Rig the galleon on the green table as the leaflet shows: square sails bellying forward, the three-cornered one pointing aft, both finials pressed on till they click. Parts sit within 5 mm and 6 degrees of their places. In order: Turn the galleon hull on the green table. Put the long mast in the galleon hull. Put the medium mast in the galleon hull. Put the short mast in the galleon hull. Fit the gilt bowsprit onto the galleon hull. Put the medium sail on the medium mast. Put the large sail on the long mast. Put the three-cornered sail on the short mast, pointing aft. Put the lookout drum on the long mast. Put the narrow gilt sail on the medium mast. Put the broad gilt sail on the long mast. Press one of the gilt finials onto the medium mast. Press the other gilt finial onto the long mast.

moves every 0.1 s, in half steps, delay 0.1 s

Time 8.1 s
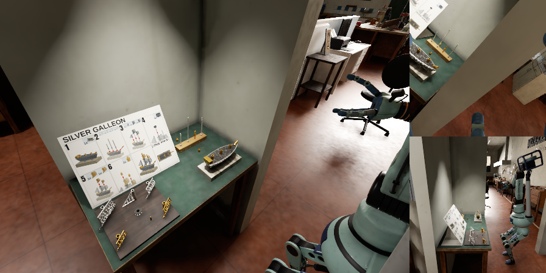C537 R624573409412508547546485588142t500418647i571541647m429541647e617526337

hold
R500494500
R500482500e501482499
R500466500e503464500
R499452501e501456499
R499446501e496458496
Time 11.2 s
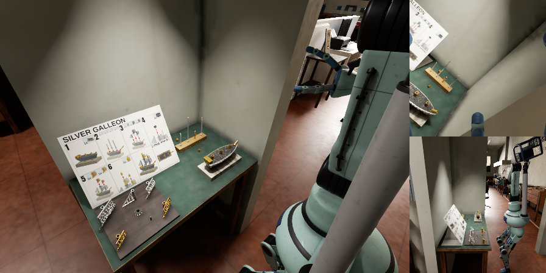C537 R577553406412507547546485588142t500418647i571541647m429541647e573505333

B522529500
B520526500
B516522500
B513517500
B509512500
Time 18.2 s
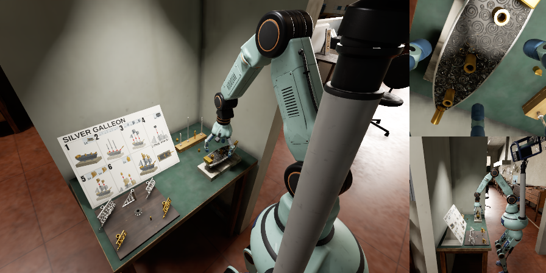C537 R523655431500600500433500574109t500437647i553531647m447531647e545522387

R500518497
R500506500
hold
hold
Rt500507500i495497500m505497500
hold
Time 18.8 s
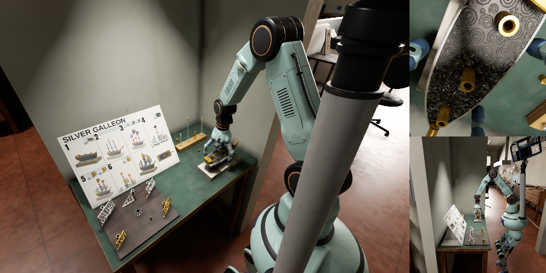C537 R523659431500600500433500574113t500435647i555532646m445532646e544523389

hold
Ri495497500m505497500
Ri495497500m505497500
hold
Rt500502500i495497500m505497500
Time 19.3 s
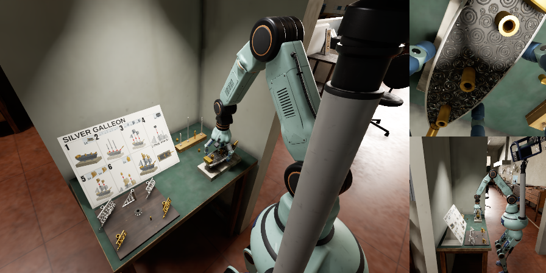C537 R523659431500600500433500574098t500442647i549528646m451528646e545523389

Rt500503500i495497500m505497500
Rt500504500
Rt500504500i496497500m504497500
Rt500504500i496497500m504497500
Rt500504500i496497500m504497500
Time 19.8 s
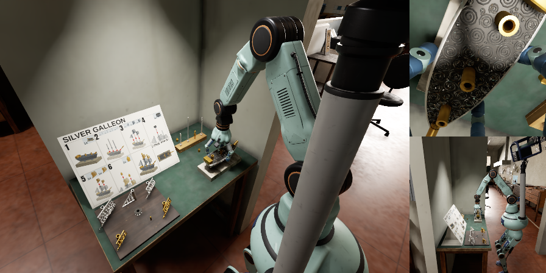C537 R523659431500600500433500574085t500446647i542524646m458524646e545523389

Rt500504500i500500501m504498500
Rt500505500i501500500m504498500
Rt500499500m501500500
Rt500510499i485491497m512493498
Rt500521496i472483492m525485492
Rt500531493i464479486m534479486
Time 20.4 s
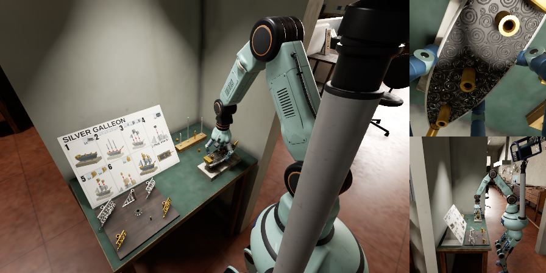C537 R523659431500600500433500574074t500450647i536523646m465522646e545523389

Rt500530493i474480489m528479487
Rt500535490i480478489m526475486
Ri489478492m519474487
Rt500533491i482481488m523478486
hold
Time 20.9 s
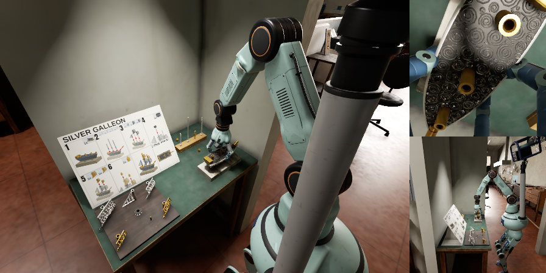C537 R523659431500600499433501574055t500452646i519520643m478521644e544524389

hold
R500488500503500500500i484481489m515479488
R500474500
R499458499
R500448500
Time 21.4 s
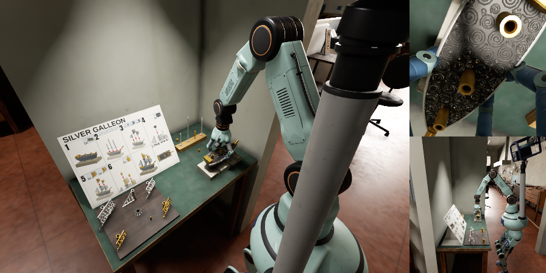C537 R523656431500600500432500574050t500453646i515521643m486521643e545522387

R500438500
R497448500499508499500
R494464500499514499500i492482492m508482492
R492478500499518499500
R490482502500522500500
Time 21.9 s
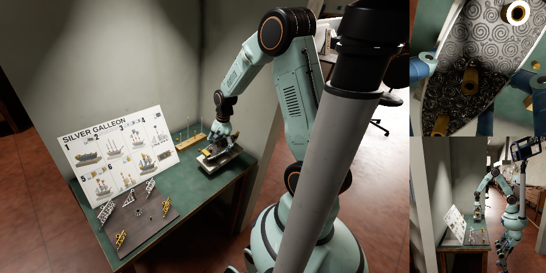C537 R522648431500600500438500578042t500455646i509519640m492519640e547518382

R490486502500522500500
R492488500499524501500
R492492500499524501500
R490492502500524500500
R490490502499524499500
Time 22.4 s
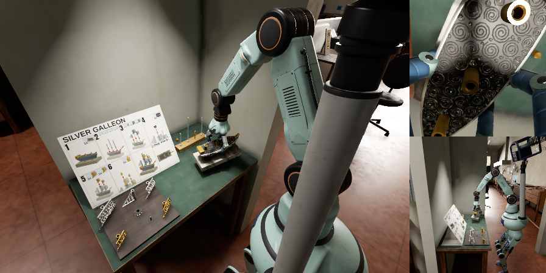C537 R520648432500600501457499590042t500455646i509519640m492519640e547518382

R490488502499524499500
R492490500500524500500
R492490500500524500500
R490490499497524500500
R489490500497524500500
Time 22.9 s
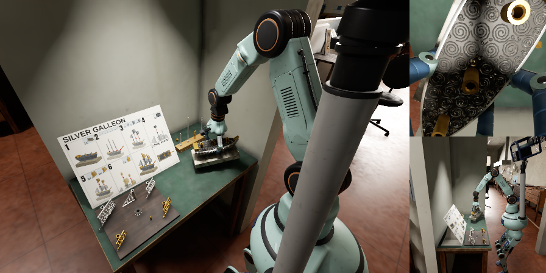C537 R517648433500600501478500598042t500455646i509519640m492519640e545519383

R490490502500524500500
R490488502500524500500
R490488502499524501500
R490490502499524501500
R492492500500524500500
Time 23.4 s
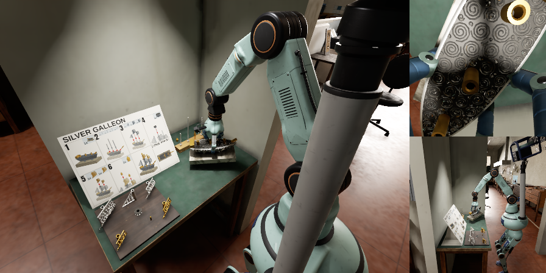C537 R513648434500600500504500600042t500455646i509519640m492519640e544520384

R492492500500522500500
R492494500499522501500
R493500502499518501500
R497514500500512500500
R499526499
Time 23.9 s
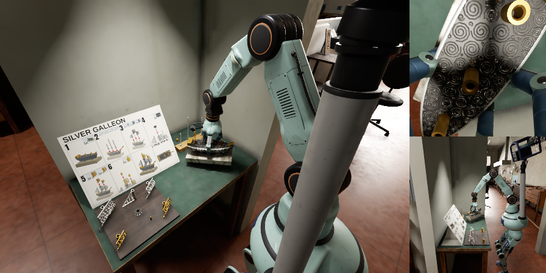C537 R511650434500600500521500598042t500455646i509519640m492519640e542521385

R500528497
R501518499
R501512499
R500504500
R500498500
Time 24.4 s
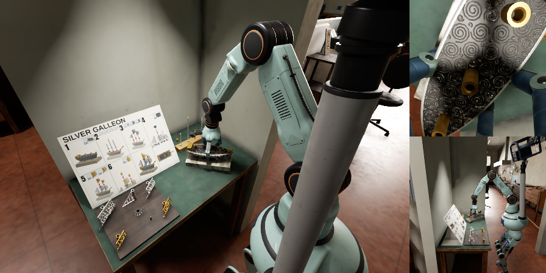C537 R511659434500600500521500598042t500456646i509519640m492519641e539526389

hold
hold
hold
R501502499t500515497i495493497m505493496
Rt500499500i499500500m501500500
Rt500498500i502501500m498501500
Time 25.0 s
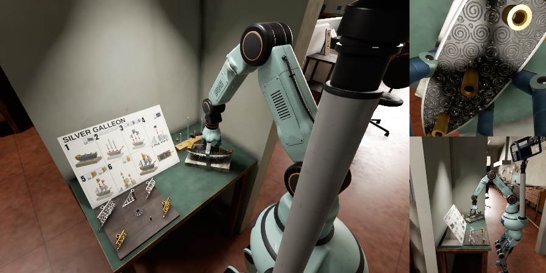C537 R512660434500600500521500598042t500456646i509520640m492519641e539527390

R497488500t500496500i504501500m496500500
Rt500491500i519504503m484506502
Rt500477500i536513504m462510503
Rt500480500i545510502m455513501
Rt500492500i541510498m456507498
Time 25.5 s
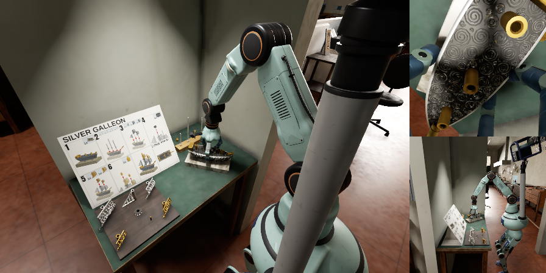C537 R511659434500600500522500598071t500444646i525528644m477528644e539527390

Rt500505500i515499500m485500500
Rt500509500i499495501m501495501
R501492499i492494502m509495502
R501478499t500503500i494496501
R500464500
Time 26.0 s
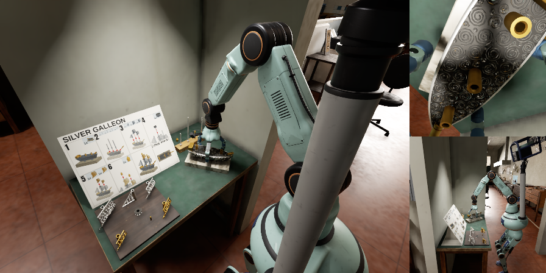C537 R511659434500600500522500598107t500440646i554531646m446531646e539526390

R500456500i497498501
R499458499
R500466500i499499500
R500478500
R500490500
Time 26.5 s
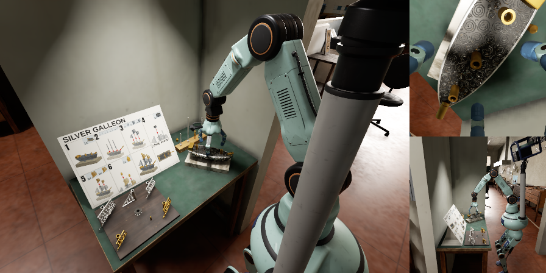C537 R511649434500600500522500598103t500441646i551530647m448530646e542521385

Ri501500500
hold
hold
R497476503500492500500t500512500i489494500m511494500
R493448507500482500500i489494500
R485430516500474500500i490494500m511494500
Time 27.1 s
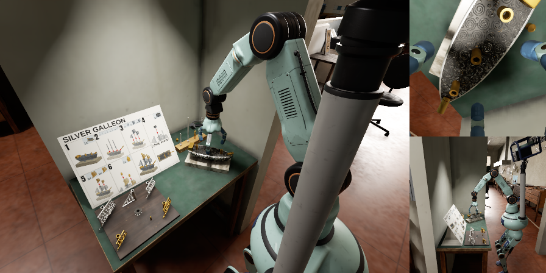C537 R511646434500600500519500598099t500443646i550528647m450529646e543520383

R475424526500468500500t500505500i490494500m511494500
R467428535500464500500t500505500i490494500m511494500
R465438541500464500500t500511500i489494500m510494500
R462448544500464500500t500511500i489494500m510494500
R460454545500462500500t500512500i489494500m510494500
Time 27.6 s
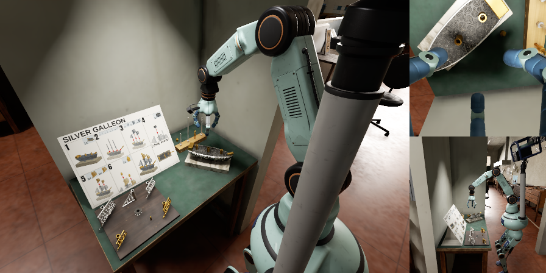C537 R504625443500600500486500599060t500459646i532518647m468518646e544518381

R459460547500462500500t500512500i489494500m510494500
R458466548500464500500t500512500i495497500m509495500
R456472547500464500500t500510500i495497500m504498500
R456478547500464500500t500505500m503498500
R458486548500464500500t500502499i496498499m503498499
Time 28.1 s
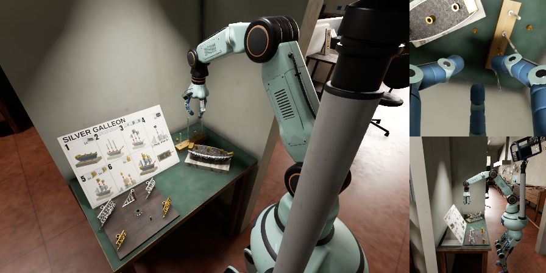C537 R494616454500600500456500590033t500475647i521512647m479512646e540524387

R459496547500466500500t500505498i490495496m510495497
R466510539501470501500t500501500i499500500m501500500
R474522531501476501500i502501501
R485532516501484501500
R493536507501490501500
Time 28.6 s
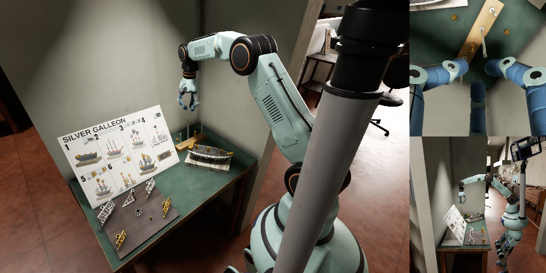C537 R484617466500600500431501572025t500479646i517510646m483510646e532537397

R497524503
R499508501500498500500
hold
hold
R499516504497502500500t500504500i495497500m503498500
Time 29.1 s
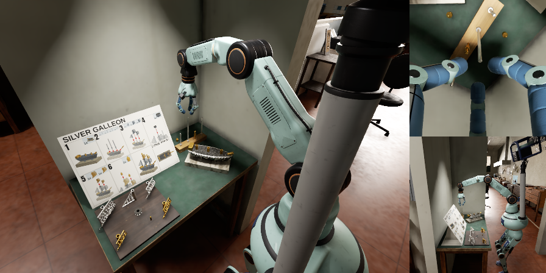C537 R483622467500600500428500570027t500479646i519511647m482511646e532538398

R496538510493502499500
R497558509t500504500m504498500
R499570501i497498498m502499499
R500566497t500507497i490494495m509495496
R500558497t500502499i496498498m503498499
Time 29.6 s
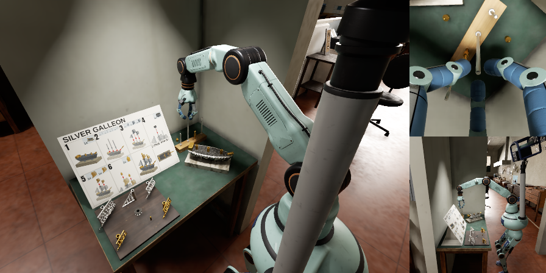C537 R483633468501600496429503570018t500483646i514508647m485509646e530545402

R500544500t500506498i492495497m507495497
R500532500t500496502i504503503m496502502
R500514500t500501500i499500500m501499500
Rt500497502i506504503m496503503
hold
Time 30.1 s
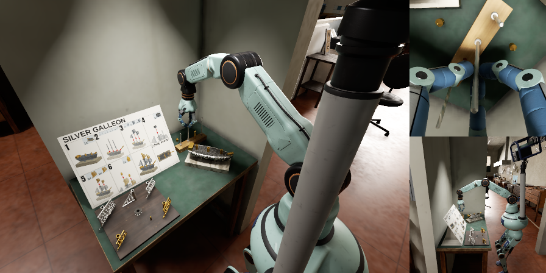C537 R483643468501600497429503570010t500485646i510506645m488506645e528548403

R500500500t500498501
Rt500504501i497498501m503498501
Rt500505500m504497500
Rt500505500m505497500
Rt500506500i495497500m505497500
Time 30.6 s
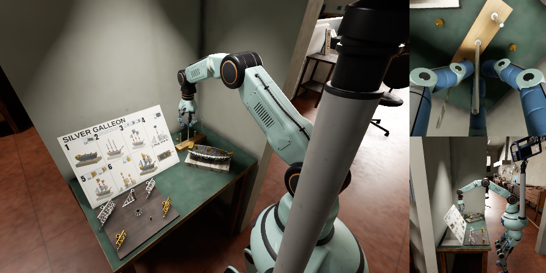C537 R483643468501600497429503570010t500487647i511507647m489507647e528548403

Rt500505500i495497500m505497500
Rt500501500i495497500m501499500
Rt500503498i495497497m505497497
Rt500507496i492495494m509494494
R500498500m510495494
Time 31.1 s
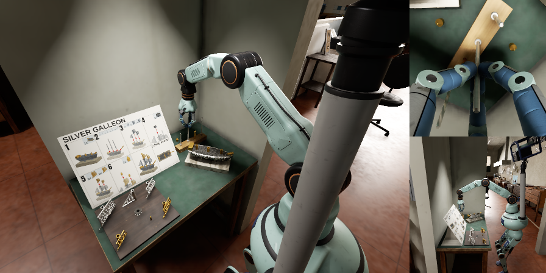C537 R483643468501600497429503570003t500490648i507504648m491505648e528548403

R500480500t500507496
R500460500
R503444497m508495495
R507436493500498500500
R518426478500496500500
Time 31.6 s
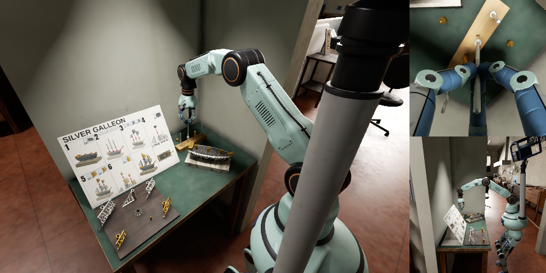C537 R483634467500600497429502570002t500491647i507504647m492505647e530543401

R530420462500496500500t500507496i491495494m510494494
R542424449501496499500t500508495i490494493m511493493
R549436439501494499500t500509496i489494493
R554448430500494500500
R558458426500494500500i490494494
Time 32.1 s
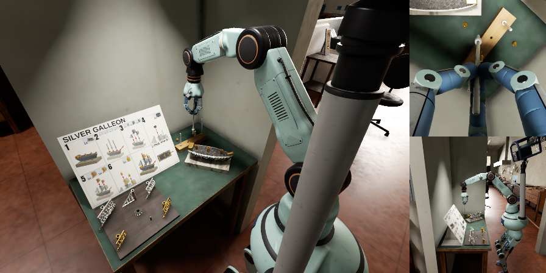C537 R491617457500600498426501567001t500491646i507504646m492504647e538527389

R561470423500494500500
R560484424501494499500
R552504433501496499500
R539524449500496500500
R523534472
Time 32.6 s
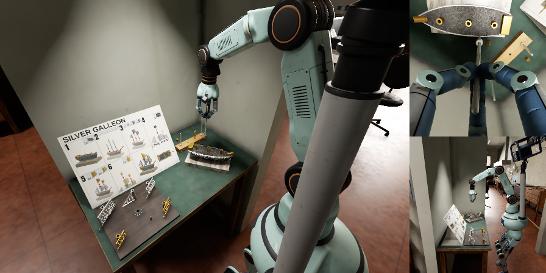C537 R507611435500600501422499563001t500491647i507504646m492504647e551510369

R510536490
R503524497
hold
hold
R506506500
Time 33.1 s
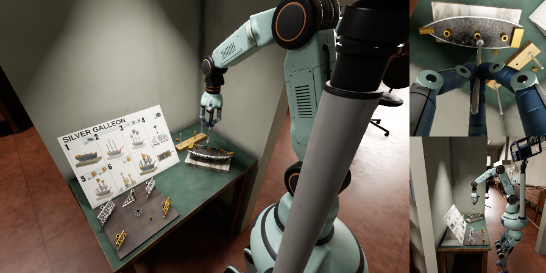C537 R509617433500600500422500562001t500491647i507504646m492504647e551510370

R508512500
R507512501
R503508500
R500508500
R500510500
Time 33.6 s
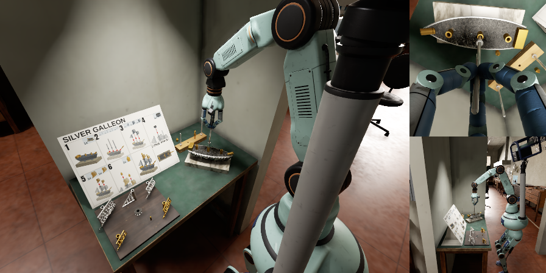C537 R511619433500600500422500562001t500491647i507504646m492504647e551511371

hold
R500502500
hold
hold
R497508500500500497500
R494516500500500494500
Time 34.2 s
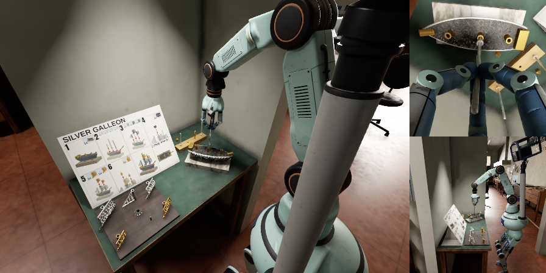C537 R511621433500600500422500562001t500491647i507504646m492504647e551511371

R493520502500500494500
R493518502500500494500
hold
hold
hold
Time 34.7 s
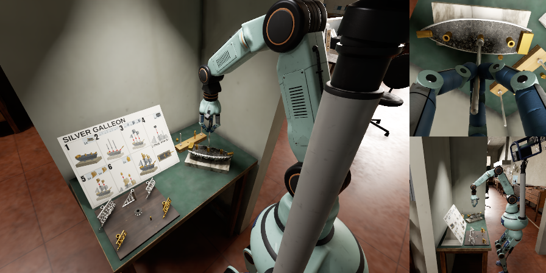C537 R509625433504600500422504562001t500491647i507504646m492504647e548513374

Rt500507496i493496496m508494495
Rt500502499i498499499m503498499
Rt500499500i501501500m499501500
Rt500497500i503501500m497502500
Rt500495500i504502500m496503500
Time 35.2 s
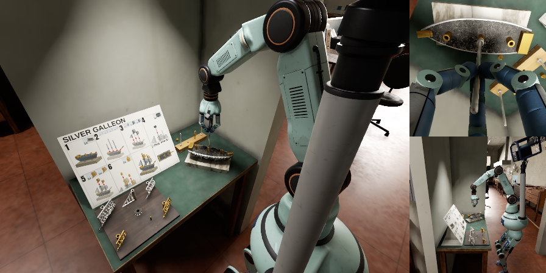C537 R510625433504600500422504562004t500490647i508505647m491505647e548513374

Rt500490499i509505499m491505499
Rt500492500i507504500m493504500
Rt500495500m496503500
hold
hold
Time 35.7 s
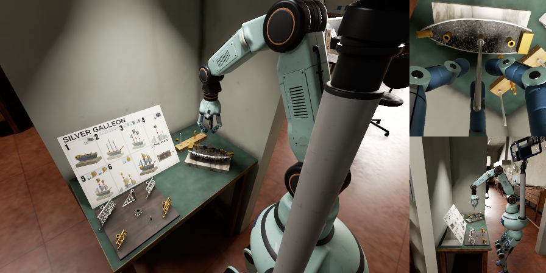C537 R510625433504600500422504562022t500481647i516509646m484510647e548513374

hold
hold
R500496500
R500478500
R500456500
R500444500
